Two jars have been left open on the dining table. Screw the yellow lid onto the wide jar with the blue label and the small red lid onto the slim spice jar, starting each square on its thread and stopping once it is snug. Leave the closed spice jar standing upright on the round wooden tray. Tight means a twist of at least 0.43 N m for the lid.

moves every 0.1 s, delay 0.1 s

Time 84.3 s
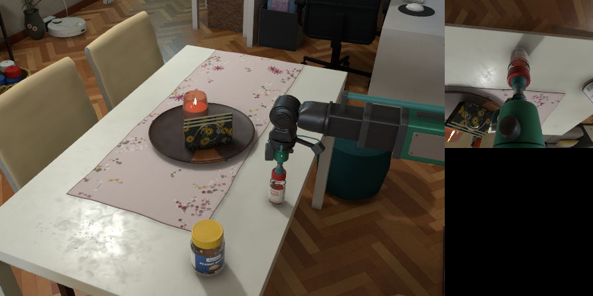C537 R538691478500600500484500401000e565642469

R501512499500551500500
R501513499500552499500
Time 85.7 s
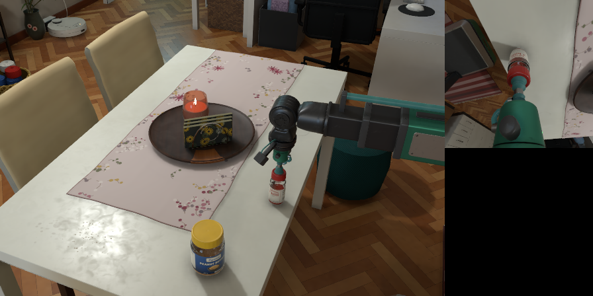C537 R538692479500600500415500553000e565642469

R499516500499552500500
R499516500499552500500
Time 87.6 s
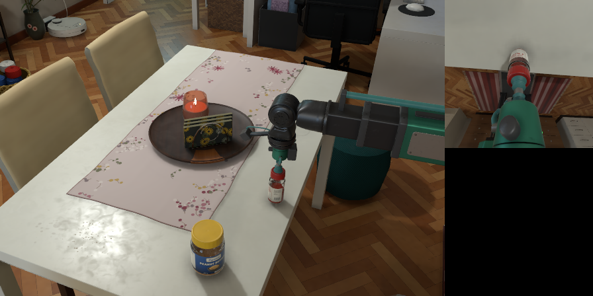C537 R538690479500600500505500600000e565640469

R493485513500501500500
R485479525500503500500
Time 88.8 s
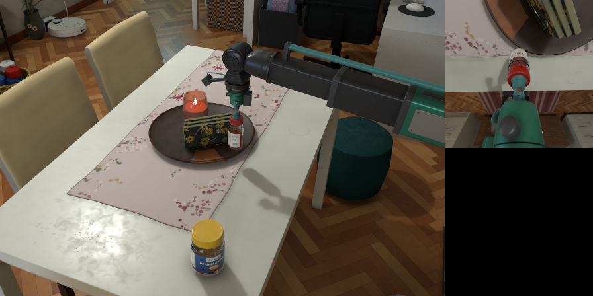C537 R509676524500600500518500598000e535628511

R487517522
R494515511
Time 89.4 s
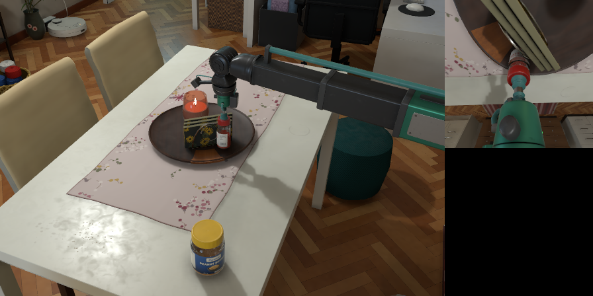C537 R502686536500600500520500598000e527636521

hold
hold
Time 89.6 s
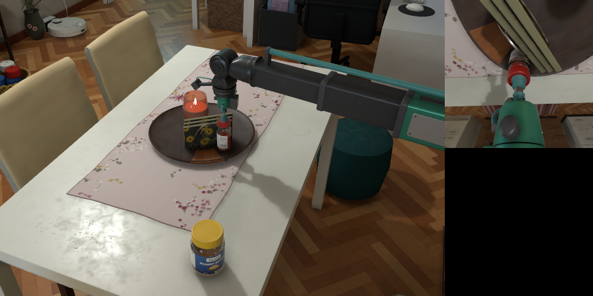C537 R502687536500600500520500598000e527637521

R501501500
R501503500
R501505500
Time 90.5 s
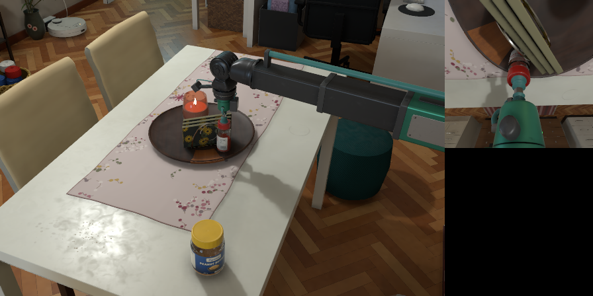C537 R502689536500600500520500598000e527638521

hold
hold
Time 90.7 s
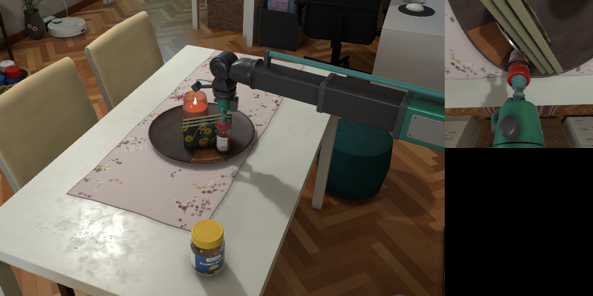C537 R502689536500600500520500598000e527638521

hold
hold
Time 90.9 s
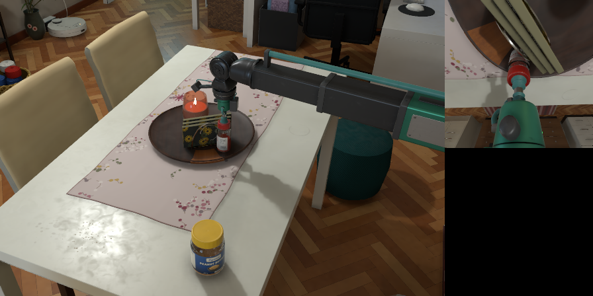C537 R502689536500600500520500598000e527638521

R501500499500500500530
hold
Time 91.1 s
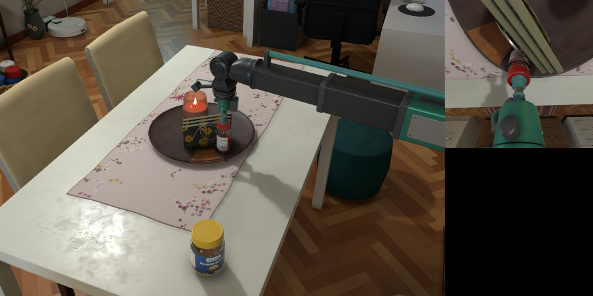C537 R502689536500600500520500598000e527638521

R501499500
hold
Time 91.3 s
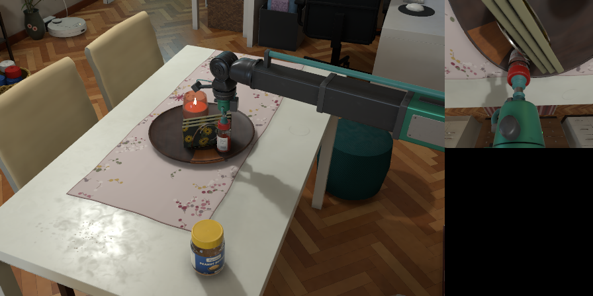C537 R502689535500600500520500598040e527638521

hold
hold
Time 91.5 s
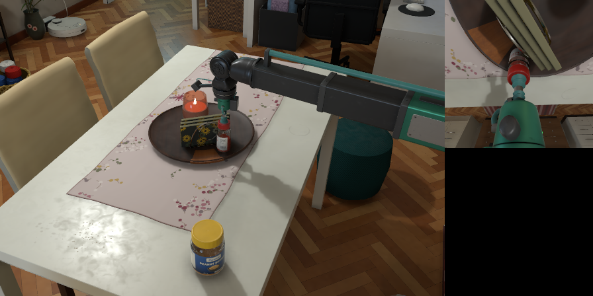C537 R502688536500600500520500598040e527638521

hold
hold
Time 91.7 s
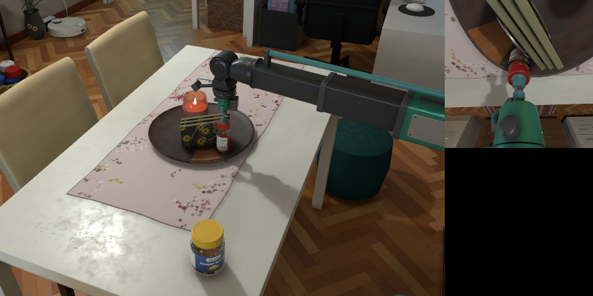C537 R502688536500600500520500598040e527638521

R500500500
R500494500
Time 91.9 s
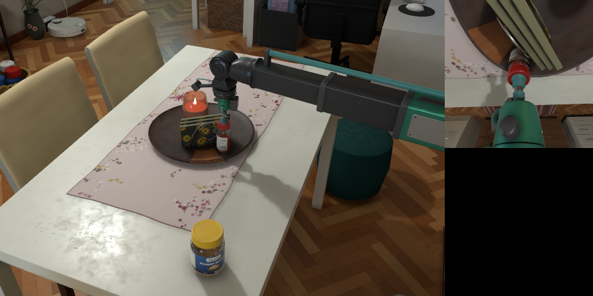C537 R502688536500600500520500598040e527638521

R501487499
R503480498
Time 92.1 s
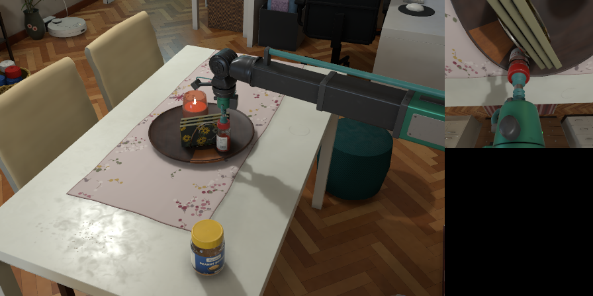C537 R502686536500600500520500598040e527637521

R506474497501500502500
R513468493506500510500
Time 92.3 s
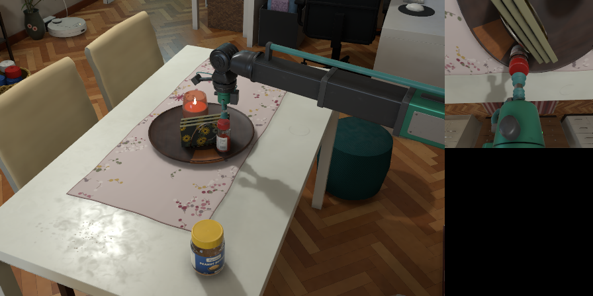C537 R502681535500600500520500598040e527633521

R521465488511500518500
R525470485513500522500
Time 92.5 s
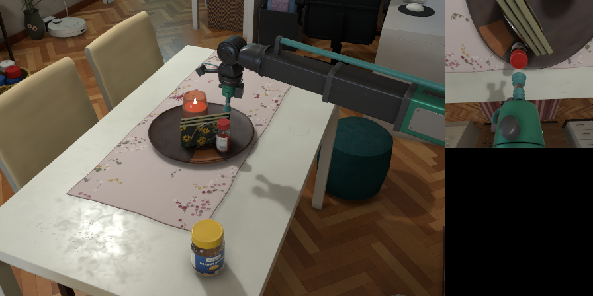C537 R506674533490599506520496598040e533627518

R525479485514500523500
R525485485514500524500
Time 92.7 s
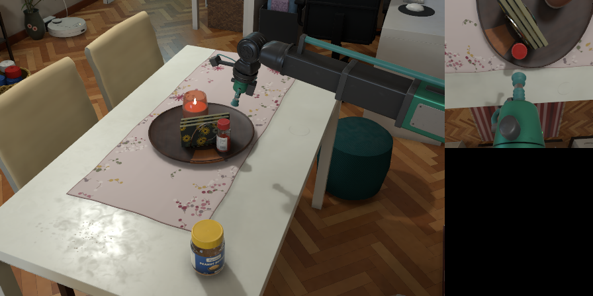C537 R511668530474595515521490597040e545623510

R527486484514500523500
R528488484512500519500
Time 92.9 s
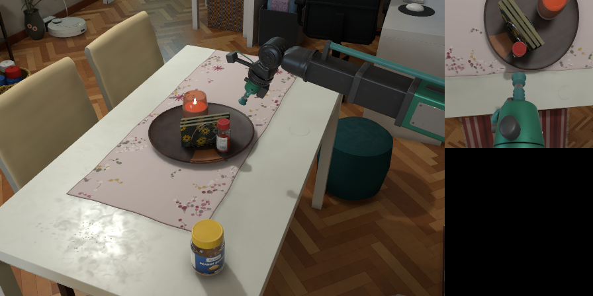C537 R516665527457587525524484596040e559623502

R526490485509500516500
R521492488505500510500
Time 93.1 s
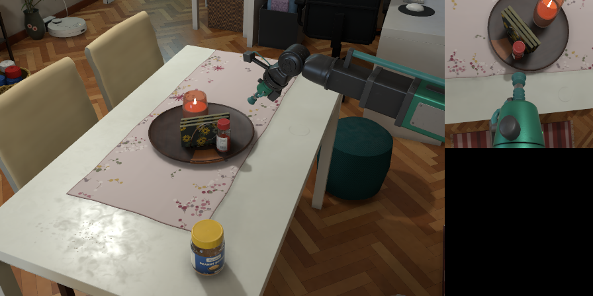C537 R522662523446578532526479594040e571625495

R516494491503500504500
R509497495501500501500
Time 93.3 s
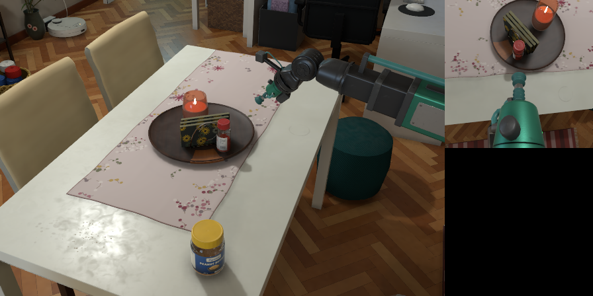C537 R526660521442573535528478594040e579626491

hold
hold
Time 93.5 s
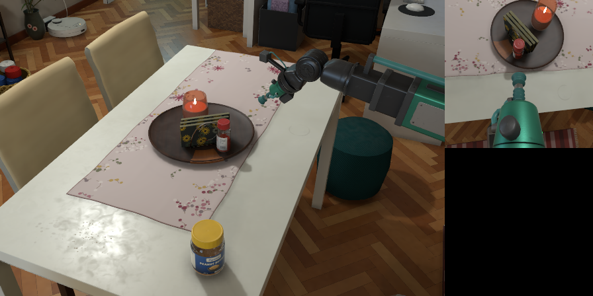C537 R528660520441573535528478593040e581626489

hold
hold
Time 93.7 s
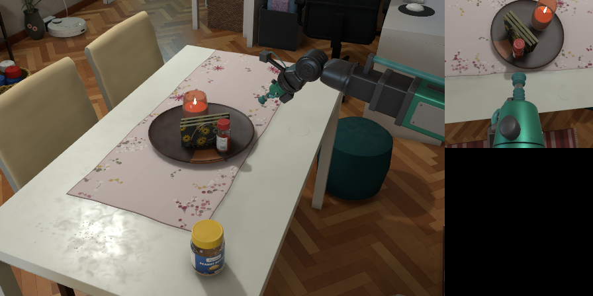C537 R528660520441573535528478593040e581626489

hold
hold
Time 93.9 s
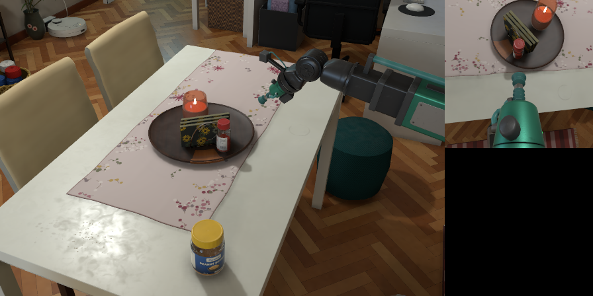C537 R528660520441573535528478593040e581626489

hold
hold
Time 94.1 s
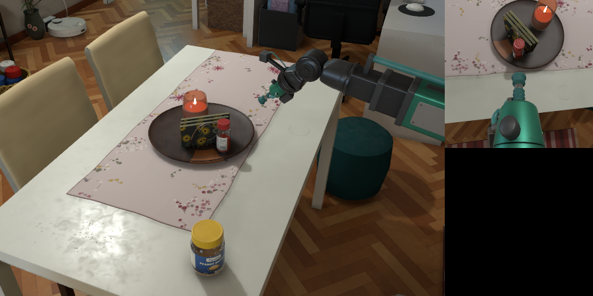C537 R528660520441573535528478593040e581626489

hold
hold
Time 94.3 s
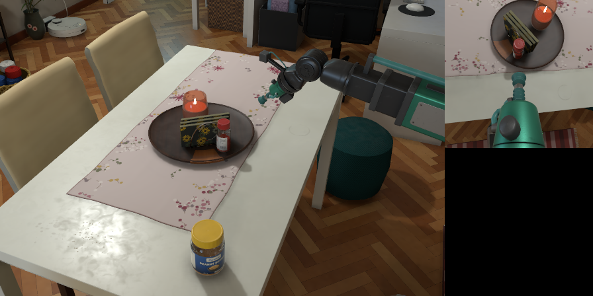C537 R528660520441573535528478593040e581626489

done
